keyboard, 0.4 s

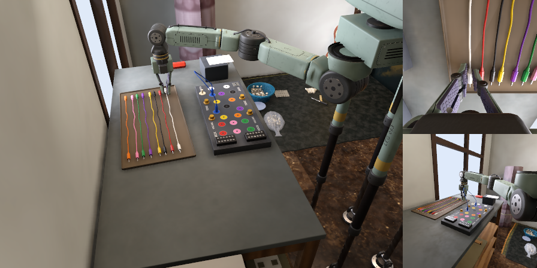R -192 699 1183, 0 100 0, -98 0 -21, 11. Base. Camera 728, -3 63 78, 100 5 0

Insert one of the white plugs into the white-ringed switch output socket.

> r23 s1 x1
